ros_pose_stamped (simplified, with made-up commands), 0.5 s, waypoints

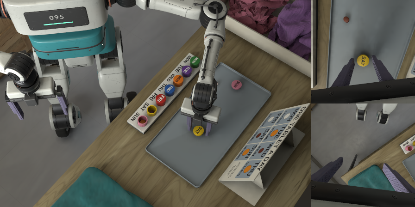R 465 -57 282, 0 0 -100, 0 100 0, 128. L 460 447 26, 0 0 -100, 44 90 0, 56. Base. Camera 1179 257 1562, -48 3 -88, 11 99 -3
right_pose: {position: {x: 0.4648, y: -0.0566, z: 0.2824}, orientation: {x: 0.000, y: 1.000, z: 0.000, w: 0.000}}
right_gripper: {position: 0.1280}
left_pose: {position: {x: 0.4605, y: 0.4466, z: 0.0260}, orientation: {x: 0.223, y: 0.975, z: 0.001, w: 0.001}}
left_gripper: {position: 0.0558}
base: {forward: 0.0000, left: 0.0000, turn_left: 0.000}

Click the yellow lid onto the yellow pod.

right_pose: {position: {x: 0.4649, y: -0.0567, z: 0.2824}, orientation: {x: 0.000, y: 1.000, z: 0.000, w: 0.000}}
left_pose: {position: {x: 0.4602, y: 0.4467, z: 0.0262}, orientation: {x: 0.223, y: 0.975, z: 0.002, w: 0.002}}
left_gripper: {position: 0.0187}
base: {forward: -0.0001, left: 0.0000, turn_left: -0.001}
